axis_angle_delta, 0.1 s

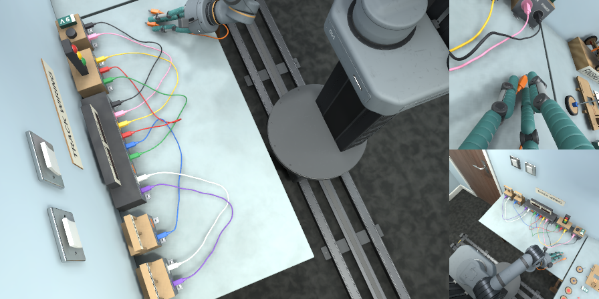R 514 -372 21, 75 -47 -47, 40 -24 88, 19. Base. Camera 575 348 1078, -10 -25 -96, -93 37 0

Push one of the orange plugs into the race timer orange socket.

position: 0.0 -0.1 -0.2; rotation: 0.18 0.77 -0.61 0.3; gripper: 0.0
base: 0.0 0.0 0.0
